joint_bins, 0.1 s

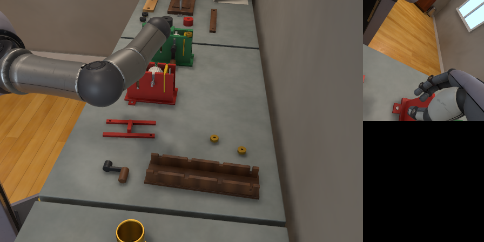R joints 111 63 71 109 -46 -73 -73, 401 -127 934, 1 0 -100, -35 94 0, 17, tips 13 24 105, 20 54 106, 5 54 105, -9 34 55. Torso joints 704. Base. Camera 33 -970 1515, 43 64 -64, 85 -53 4

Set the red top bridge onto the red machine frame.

125 132 126 127 124 113 101 55 128 128 128 128 128 128 128 128 128 128 128 128 128 128 128 128
